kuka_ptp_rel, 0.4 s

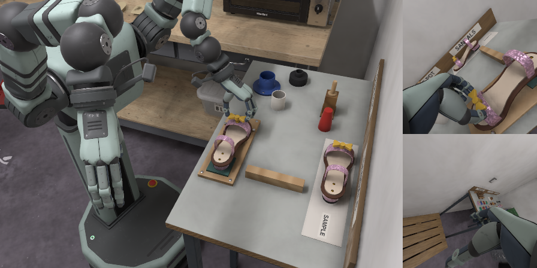R joints 157 2 16 59 72 -49 -19, 541 -294 1258, 0 -1 -100, 72 -69 0, 81, tips 13 -10 103, 18 89 104, 3 90 105, -11 90 102. L joints 153 27 42 134 54 5 25, 446 162 999, 4 -14 -99, -95 -31 0, 44, tips 12 -10 105, 17 -66 105, 3 -67 106, -10 -60 102. Torso joints 686. Base. Camera 906 -481 1721, -48 52 -71, 77 64 -6

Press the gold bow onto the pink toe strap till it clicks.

L: PTP_REL {A1 -0.74, A2 -0.18, A3 -0.31, A4 0.14, A5 -0.23, A6 0.98, A7 0.20}
L: GRIP(28.9)
